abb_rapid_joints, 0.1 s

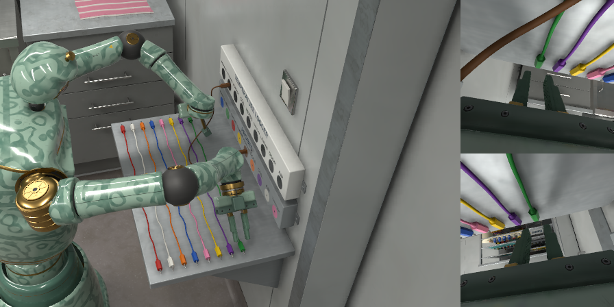R joints 114 15 -129 75 -136 119 -73, 588 -269 44, 1 -72 -69, 100 1 1, 22. L joints 113 21 -126 79 -143 123 -76, 580 300 43, 0 73 -69, -100 0 0, 22. Torso joints 229. Base. Camera 220 -1159 1269, 24 68 -69, 96 -29 5
T_ROB_R: MoveAbsJ [114.1,14.5,-129.3,75.5,-135.5,118.9,-73.4], vmax, fine, tool0;
T_ROB_R: g_MoveTo 22.5;
T_ROB_L: MoveAbsJ [112.6,20.7,-125.9,79.3,-142.9,122.7,-76.0], vmax, fine, tool0;
T_ROB_L: g_MoveTo 22.5;
Set_torso [229.4];
Set_base [0.0,0.0,0.0];

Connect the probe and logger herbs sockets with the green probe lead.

T_ROB_R: MoveAbsJ [112.3,14.5,-129.2,75.3,-136.2,117.6,-72.0], vmax, fine, tool0;
T_ROB_L: MoveAbsJ [110.0,20.9,-124.5,78.3,-144.9,122.6,-75.0], vmax, fine, tool0;
Set_torso [228.6];
Set_base [0.2,0.0,0.0];
